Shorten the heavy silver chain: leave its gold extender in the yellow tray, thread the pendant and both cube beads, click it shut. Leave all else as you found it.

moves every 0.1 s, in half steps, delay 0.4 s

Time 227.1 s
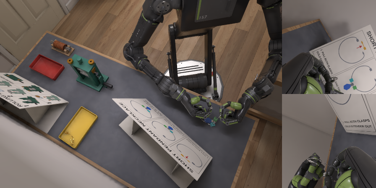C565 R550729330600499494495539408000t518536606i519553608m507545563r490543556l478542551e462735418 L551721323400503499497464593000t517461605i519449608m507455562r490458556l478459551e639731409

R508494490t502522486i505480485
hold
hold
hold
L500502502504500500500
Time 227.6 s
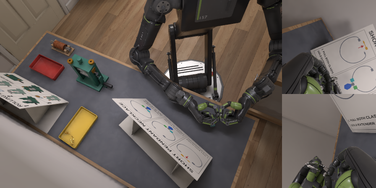C565 R555730325600495493495537407000t518536606i519553608m507545563r490543556l478542551e468738414 L551721323400504499497462592000t517461605i519449608m507455562r490458556l478459551e639731409

L500506502508500498500
hold
hold
hold
hold
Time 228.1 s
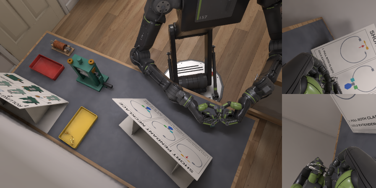C565 R555730324600495492495537407000t518537607i519554609m507545563r490543556l478542551e468738414 L551722323400505499497459591000t517461605i519449608m507455562r490458556l478459551e639731409

L502504504
L502512506
L500516508
R500494500498500498500 L500518510500500500500e506502506
R500492500i505479483 L500522510
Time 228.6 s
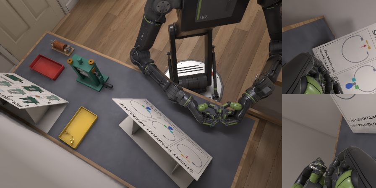C565 R555730324600495492495537407000t518537607i519554609m507545563r490543556l478542551e468738414 L551723324400505499497459591000t517461605i519449608m507455562r490458556l478459551e639731409

L502524510
L500522510502504494500
L500520508500504490500
L500520508502498502500
L502520510503494514500
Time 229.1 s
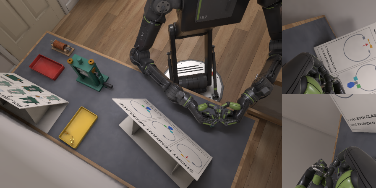C565 R555731325600495493495537407000t515537606i519554609m507545563r490543556l478542551e468738415 L551726325400504499497459591000t518461605i520449608m507455562r490458556l478459551e640732410

L502518510502498508500
L500514506500502494500
hold
hold
hold
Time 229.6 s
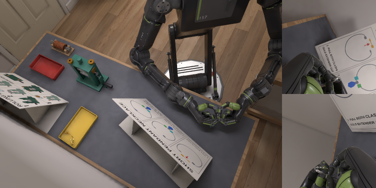C565 R555731325600494493495537407000t513538606i519554609m507545563r490543556l478542551e468738415 L552727325400501498498459591000t519461605i520449608m507455562r490458556l478459551e640733412

hold
L500494502
L500480496
L500482496
R502500502 L500492498
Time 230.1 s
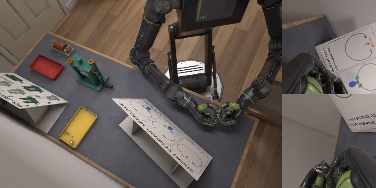C565 R555731325600494493495537407000t513538606i519554609m507545563r490543556l478542551e468738415 L551727325400504498497460591000t519461605i520449608m507455562r490458556l478459551e640732411

L500496500500500500500
hold
hold
L500492500
L500490498
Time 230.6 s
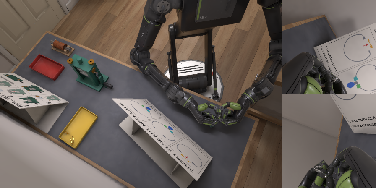C565 R555730324599494492495536407000t515537606i519554609m507545563r490543556l478542551e468738414 L551725324400504499497458591000t517461605i519449608m507455562r490458556l478459551e640731410

L500490498
hold
L500492500
hold
Lr500499500
Lt503486492i503513490m500501503r500500501l500500501
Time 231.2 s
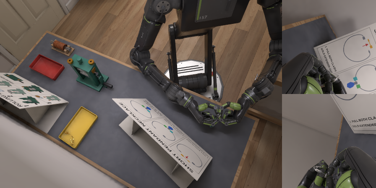C565 R555729324600494492495536407000t515537606i519554609m507545563r490543556l478542551e468738414 L551724324400505499497458591000t517461605i519449608m507455562r490458556l478459551e640731409

Lt501498498i500499497m500502507r500501506l501502505
Lt501507502i499490500m500501509
Lt501509503i499488500m500500506r500501508l501502506
Lt501509503i499489501r500501505
Lt500504500i499496501m500500502
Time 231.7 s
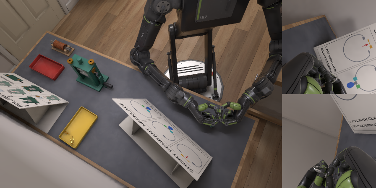C565 R555729324600494492495536407000t515537606i519554609m507545563r490543556l478542551e468738414 L551724324400505499497458591000t517461605i519448608m507456565r490458558l478459553e640731409

Lt500500498m500500503l500500501
hold
Li500501500
hold
hold
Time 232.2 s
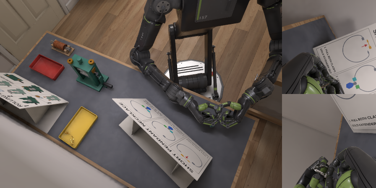C565 R556730324600494493495536407000t515537606i519554609m507545563r490543556l478542551e468738414 L551723324400504499497458591008t518470607i518436608m507457573r490460566l479461559e640731409

L520496503
L538496504
L544496502
L536496502
L522496503
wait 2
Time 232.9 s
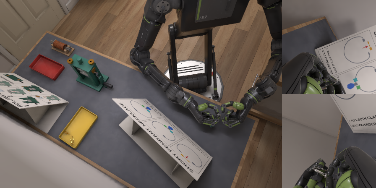C565 R556730324600494493495537407000t515537606i519554609m507545563r490543556l478542551e468738414 L556723324400505499497458591007t518469606i518437608m507457574r490460566l479461559e644730411

hold
hold
R496498504498498508500 L512484501
R490500503495494518500 L526468501
R486502503493492526500 L536460502
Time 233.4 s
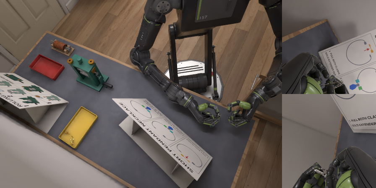C565 R556730324600494493495536407000t515537606i519554609m507545563r490543556l478542551e468738414 L560723324400504499497458591007t518469606i518437608m507457574r490460566l479461559e646729411

R484504505490490532500 L536462502
R482504505490488534500 L534462502
R480504505490488534500 L534460502
R480504505490488534500 L536460502
R482504505490490534500 L534462504
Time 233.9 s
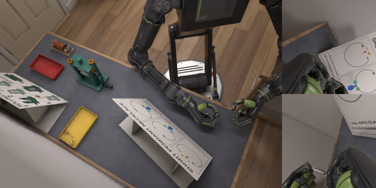C565 R553731325600508497495532405000t515537606i519554609m507545563r490543556l478542551e464735411 L566717324400505499497458591007t518469606i518437608m507457574r490460566l479461559e651726411

R482504505490490534500 L532464504
R482506507490488534500 L526470503
R482506507490488534500 L516482503
R484504507490488534500
R482506507490488534500
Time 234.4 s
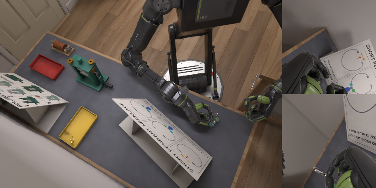C565 R548734326592538505496522403000t515537606i519554609m507545563r490543556l478542551e457728405 L575708324400505499497458591007t518469606i518437608m507457574r490460566l479461559e657721411

R482506505490488534500
R484506505490488534500
R484504507490488534500
R484506507490490534500 L500498502
R484506507490490534500
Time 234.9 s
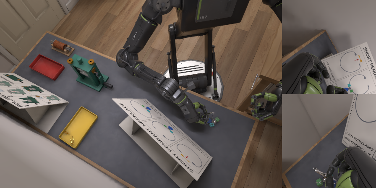C565 R542737328575565509501513401000t515537606i519554609m507545563r490543556l478542551e453722400 L578705324400505499497458591007t518469606i518437608m507457574r490460566l479461559e658720412

R484506507490488534500
R484508507490488534500
R484508507490488534500
R486508507490488534500
R486508509490490534500e503484480
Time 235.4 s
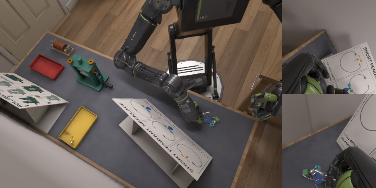C565 R537740329550586509509506401000t515537606i519554609m507545563r490543556l478542551e452717395 L578705324400505499497458591007t518469606i518437608m507457574r490460566l479461559e658720412

R486508509490490534500
R484512507490488534500
R488518507492488532500
R492528508495492522500
R494534504495496512500
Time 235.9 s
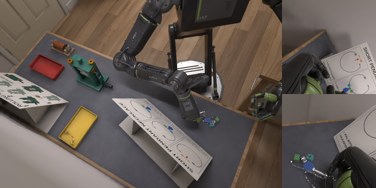C565 R531744330520598505518501402000t515537606i519554609m507545563r490543556l478542551e453714390 L578705324400505499497458591007t518469606i518437608m507457574r490460566l479461559e658720412

R496534504
R498528504
R500524502
R502522502
R502514502
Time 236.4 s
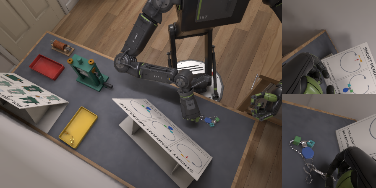C565 R528751331500600500525500403000t515537606i519554609m507545563r490543556l478542551e454715390 L578705324400505499497458591007t518469606i518437608m507457574r490460566l479461559e658720412

hold
hold
R498504502
R498506502
hold
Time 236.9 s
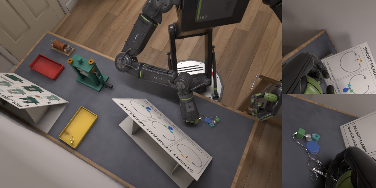C565 R528756331500600500525500403000t515537606i519554609m507545563r490543556l478542551e454717391 L578705324400505499497458591007t518469606i518437608m507457574r490460566l479461559e658720412

hold
hold
R500500502
R500498500
R500498500
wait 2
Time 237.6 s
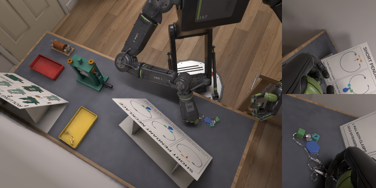C565 R528757331500600500525500403000t515537606i519554609m507545563r490543556l478542551e454717392 L578705324400505499497458591007t518469606i518437608m507457574r490460566l479461559e658720412

Rt505519488i504481486m500500501r500500501
Rt504510494i502491493m500499505r500499504l500500502
Rt503499500i500503498m500499506r500498508l501497505
Rt503495501i499508499m500498508r500498505l501497507
Rt502495501i499508499m500499506r500500502
Rt501495500m500500505r500500502l500500504
R500496502t500499499i500501500l500500502
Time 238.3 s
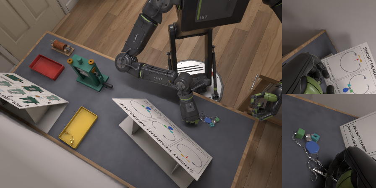C565 R528756331500600500525500403000t516537606i519555608m507544567r490541560l478541553e454717391 L578705324400505499497458591007t518469606i518437608m507457574r490460566l479461559e658720412

hold
Rr500500502
hold
hold
hold
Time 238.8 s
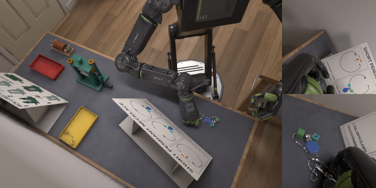C565 R528756331500600500525500403006t518532606i518562607m507544574r490541564l479539559e454717391 L578705324400505499497458591007t518469606i518437608m507457574r490460566l479461559e658720412

Rr500499501
R498498502
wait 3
R500476502
R500454502
R500442500
R500442502
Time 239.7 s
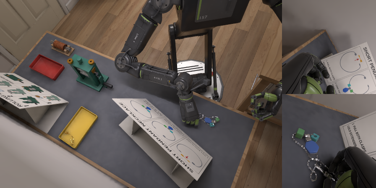C565 R528756331500600500525500403005t518532606i518562607m507544574r490540566l479539560e454717391 L578705324400505499497458591007t518469606i518437608m507457574r490460566l479461559e658720412

R498438502
R498440502
R500448502e503478478
R500458500
R500476502
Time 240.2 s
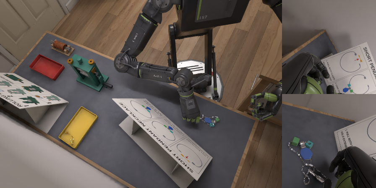C565 R528744331500600500525500403005t518532606i518562607m507544574r490540566l479539560e454713387 L578705324400505499497458591007t518469606i518437608m507457574r490460566l479461559e658720412

R500490502
hold
hold
R496478498498496508500t499493500i499506500 Lt499506501i499494500
R490456492497490516500t498485501i498515500 Lt497513501i498486499
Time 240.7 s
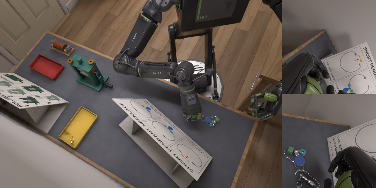C565 R528734331500600500525500403005t518532606i518562607m507544574r490540566l479539560e454709384 L578705324400505499497458591007t518469606i518437608m507457574r490460566l479461559e658720412

R487436485497486524500t497486501
R481426483495482528500t499491501 Lt499508500
R471422489495480530500t500497500
R460424494495482530500
R450428500493482530500
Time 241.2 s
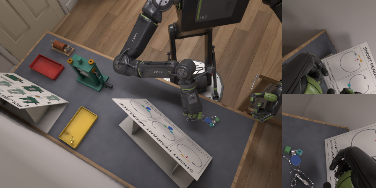C565 R526726329490599498531501405024t516520607i517574608m507544574r490540566l479539560e456704379 L578705324400505499497458591024t515480607i516426608m507457574r490460566l479461559e658720412

R440432505492482532500
R431438511492482532500
R425440514493482530500
R421442518493482530500
R419444522495484530500
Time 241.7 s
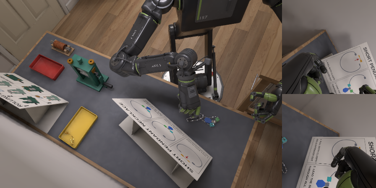C565 R513706327464593488546507411028t516517607i516577608m507544574r490540566l479539560e453691374 L578705324400505499497458591028t516483607i516423607m507457574r490460566l479461559e658720412

R419448526497484528500
R416450530501484526500
R416454538507484522500
R420458544513484521500
R428466548517488515500
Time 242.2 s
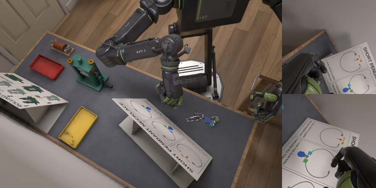C565 R491691331444579475557516419028t516517607i516577608m507544574r490540566l479539560e440680383 L578705324400505499497458591028t516483607i516423607m507457574r490460566l479461559e658720412

R435472549521490511500
R450480540520494507500
R467486528514496505500
R485492515
hold
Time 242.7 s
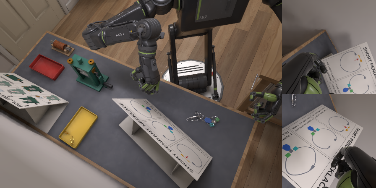C565 R471681343435572476564534431028t516517607i516577608m507544574r490540566l479539560e428672400 L577705324400505499497458591028t516483607i516423607m507457574r490460566l479461559e658720412

hold
R502498502
hold
hold
R502498504
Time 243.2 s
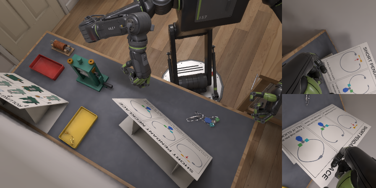C565 R466679346434572479564540434028t516517607i516577607m507544574r490540566l479539560e427670404 L577705324400505499497458591028t516483607i516423607m507457574r490460566l479461559e658720411

hold
hold
hold
hold
hold
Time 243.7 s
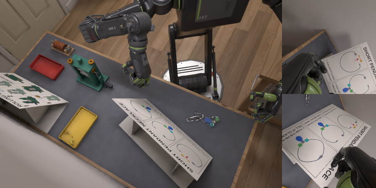C565 R466679347434572479564540434028t516517607i516577608m507544574r490540566l479539560e427670404 L577705324400505499497458591028t516483607i516423607m507457574r490460566l479461559e658720412

hold
hold
hold
hold
hold
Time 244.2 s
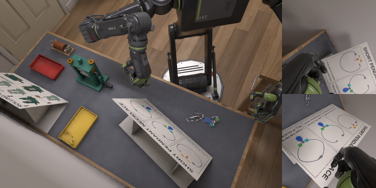C565 R466679347434572479564540434028t516517607i516577607m507544574r490540566l479539560e427670404 L577705324400505499497458591028t516483607i516423607m507457574r490460566l479461559e658720412

done
